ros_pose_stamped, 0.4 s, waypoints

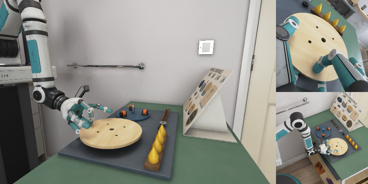R 657 12 68, 91 16 -38, 5 -96 -29, 116, tips 0 -83 147, -16 6 113, 47 64 147, -21 29 151, -34 -11 150. Base. Camera 1030 -385 288, -44 87 -19, 89 45 0
pose: {position: {x: 0.6572, y: 0.0120, z: 0.0675}, orientation: {x: -0.828, y: 0.060, z: -0.541, w: 0.134}}
gripper: {position: 0.1162}
thumb: {thumb_x: 0.0000, thumb_y: -0.0826, thumb_z: 0.1466}
index: {index_x: -0.0164, index_y: 0.0059, index_z: 0.1129}
middle: {middle_x: 0.0467, middle_y: 0.0644, middle_z: 0.1466}
ring: {ring_x: -0.0213, ring_y: 0.0293, ring_z: 0.1505}
little: {little_x: -0.0344, little_y: -0.0109, little_z: 0.1503}
base: {forward: 0.0000, left: 0.0000, turn_left: 0.000}

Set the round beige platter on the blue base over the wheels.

pose: {position: {x: 0.6559, y: 0.0145, z: 0.0990}, orientation: {x: -0.823, y: 0.059, z: -0.548, w: 0.136}}
gripper: {position: 0.1018}
index: {index_x: -0.0190, index_y: 0.0049, index_z: 0.1119}
middle: {middle_x: 0.0466, middle_y: 0.0644, middle_z: 0.1466}
ring: {ring_x: -0.0169, ring_y: 0.0261, ring_z: 0.1494}
little: {little_x: -0.0287, little_y: -0.0113, little_z: 0.1491}
